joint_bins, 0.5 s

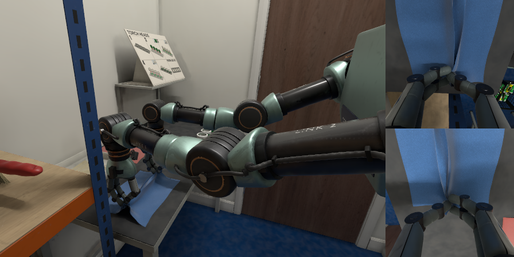R joints 56 -12 37 -7 -92 5, 663 -115 790, 1 0 -100, 100 8 1, 0, tips 0 -6 142, 12 6 144, -12 6 144. L joints 55 -16 37 -8 -94 17, 647 77 792, -2 -1 -100, -100 -8 2, 0, tips 0 3 141, 12 -6 144, -12 -7 143. Torso joints 643. Base. Camera 261 469 1216, 38 -86 -34, -91 -41 3

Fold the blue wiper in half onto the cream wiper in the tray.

129 129 127 130 127 128 0 128 128 128 128 128 128 128 128 128 128 128 129 128 127 128 0 128 128 128 128 128 128 128 128 128 128 128 128 128
